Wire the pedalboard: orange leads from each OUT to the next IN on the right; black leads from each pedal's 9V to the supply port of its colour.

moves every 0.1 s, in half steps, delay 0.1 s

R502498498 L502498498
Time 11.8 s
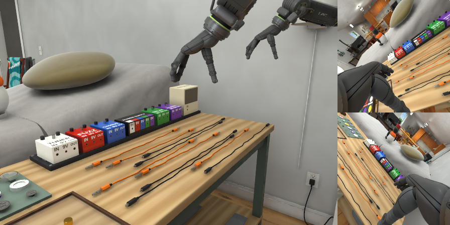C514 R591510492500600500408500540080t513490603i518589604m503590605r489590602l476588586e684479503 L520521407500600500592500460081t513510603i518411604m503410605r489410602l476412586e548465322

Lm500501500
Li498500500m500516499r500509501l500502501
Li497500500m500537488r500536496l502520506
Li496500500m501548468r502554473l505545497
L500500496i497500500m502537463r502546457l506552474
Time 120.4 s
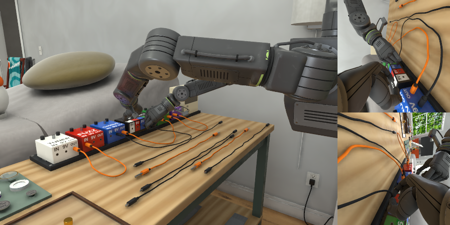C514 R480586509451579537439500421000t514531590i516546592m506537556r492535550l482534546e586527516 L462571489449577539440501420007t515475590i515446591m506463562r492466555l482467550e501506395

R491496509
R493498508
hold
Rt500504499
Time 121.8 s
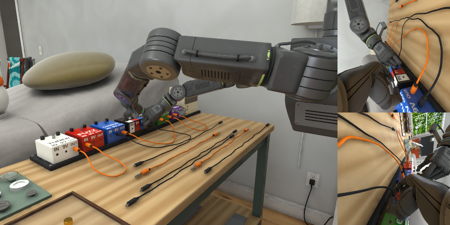C514 R477586511451579537439500421000t516531590i516546591m506538554r491535549l481535544e583530513 L462571489449577539440501420007t515475590i515446591m506463562r492466555l482467550e501506395

R493498511
R497496508
R504496502e502488504
R510496497
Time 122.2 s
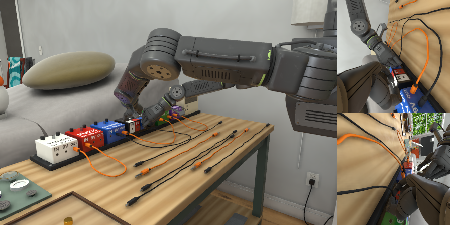C514 R477586511451579537439500420000t516531590i517545591m506538554r491535549l481535544e582531512 L462571489449577539440501420007t515475590i515446591m506463562r492466555l482467550e501506395

R512496495
R513496493
Ri500496498
R508496495t500503499i500497498m500499501l501499500
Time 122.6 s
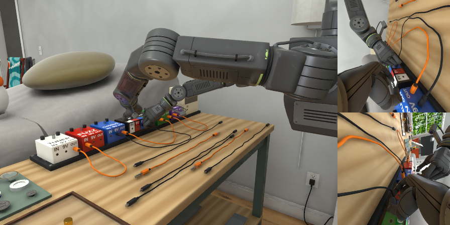C514 R478586511451579537439500421000t515531590i516546592m506538554r491535549l481535544e584529514 L462572489449577539440501420007t515475590i515446591m506463562r492466555l482467550e501506395

Rr500500501l501499501
Rt501504499i501496498
Rt501504498
hold
Rt501502498i500498498m500500502r500500501l500500501
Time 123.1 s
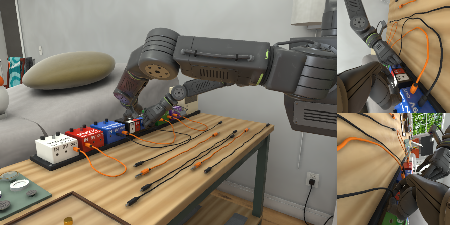C514 R478586511451579537439500421000t514531591i516546592m506537555r491535550l482534545e584528514 L462571489449577539440501420007t515475590i515446591m506463562r492466555l482467550e501506395

R506496496t500498499i499504499m500500505r500500502l500500502 L504498498
R506494494t501495500i499507499m500500506r501498504l500499503 L506494496
R508490495t500495500i499507499m500500503l500500503 L506492494502500502500
R508480499i499505500m499500502r500499504 L506494494510500505500
R510470503500502500500m499500502r500500502l500500501 L504498494519498510500
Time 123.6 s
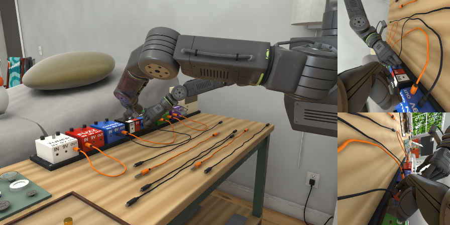C514 R479585510451579537439500421004t515527590i515551591m506537561r492534553l482533548e584527515 L462571489449577539440501420007t515475590i515446591m506463562r492466555l482467550e501505395

R515458507500510500500l501499502 L505500490525490512500
R523456510500520500500m500500501r500500501 L507498485527480510500
R531458512502530500500 L509494483522468506500
R537466515502538498500e507420509 L509494483518458501500
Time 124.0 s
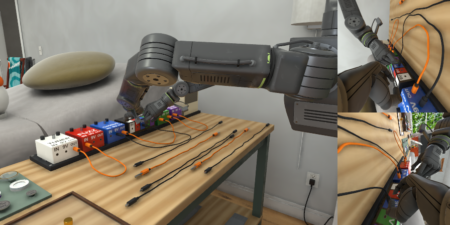C514 R481580511453579540435500424007t514526590i515554591m505536562r492533555l482533550e586521517 L463571488443569545444507418007t515475590i515446591m506463562r492466555l482467550e499509388

R541472519500542498500e511446511 L509494483512454497500
R542478523498546500500e523482520 L510498481509450493500
R544480528500548502500e530498522 L510498481505450490500e505468516
R548482532502548502500e528504524 L508498477503450490500e505476514
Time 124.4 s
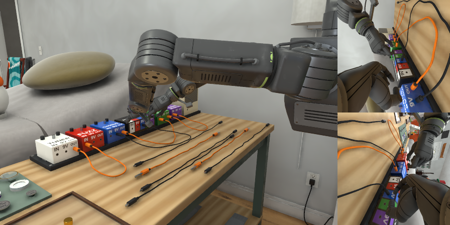C514 R486575514462579549422501437007t514525590i515554591m505536562r492533556l482533550e588510520 L463570485435566537462514409007t515475590i515446591m506463562r492466555l482467550e499506385

R551484536502548502500e528502522 L508498475499450490500e503488510
R555486538502546502500 L506500470497450490500e501498508
R561490545502546500500 L508502469495452490500e498514502
R565492547502546500500 L509502467495452490500e498518504
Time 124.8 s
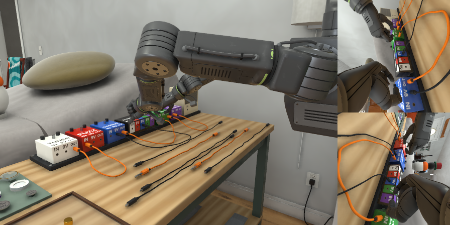C514 R495573521477578558407500463007t514525590i515554591m505536562r492533556l482533550e594511524 L464570480430570517494517402007t515475590i515446591m506463562r492466555l482467550e500503386

R570496552502546500500 L509504465493452489500e499514510
R574498554502546500500 L509506463493450489500e501508516
R580500558500546500500 L507506460491450491500e502500520
R584502561500546498500 L507506458491450491500e504496526
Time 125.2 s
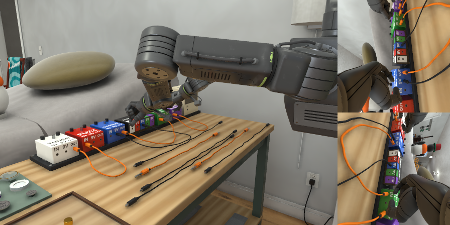C514 R505572528490578562401500485007t514525590i515554591m505536562r492533556l482533550e600510528 L465571475433574498518514403007t515475590i515446591m506463562r492466555l482467550e500505387

R589506565500546498500 L508508454491450491500
R595508570502546498500 L508508452491450491500
R601510574502546498500e550496522 L508510450490450493500e504498522
R604512576502546498500e553496520 L508512446492450495500e504496522
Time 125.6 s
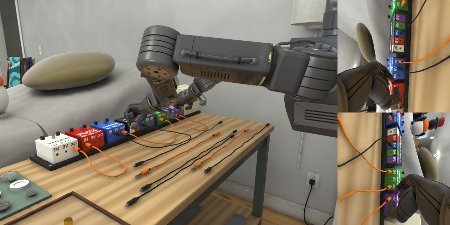C514 R521573539509578563401500514007t514525590i515554591m505536562r492533556l482533550e607511532 L466573466442577474549507413007t515475590i515446591m506463562r492466555l482467550e500505390

R608514579502544500500e559496521 L508514444492452495500e504496520
R612516579502544500500 L511514443494452498500e506492525
R606516577502540498500 L508514444494456498500e506490523
R595512568500536498500 L508512450496462500500e508482523
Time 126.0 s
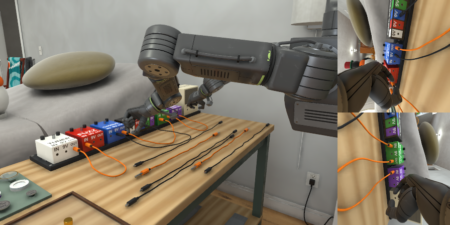C514 R537575550522577560406500535007t514525590i515554591m505536562r492533556l482533550e618510535 L468575458452577458568502427007t515475590i515446591m506463562r492466555l482467550e501504393

R574510554500528498500 L505510460498470500500e507484517
R553506536500520500500 L504506470498478500500e507486517
R530504520 L503504482e503492508
Le503496510
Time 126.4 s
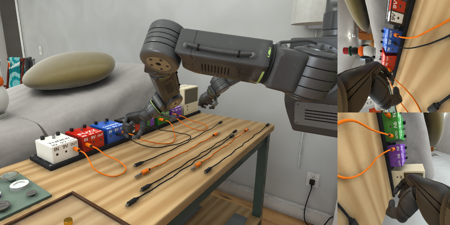C514 R553577562534577554416500554007t514525590i515554591m505536562r492533556l482533550e626511537 L469577449463576447583501444007t515475590i515446591m506463562r492466555l482467550e502501395

L500500494500498500500
R502498498
hold
hold
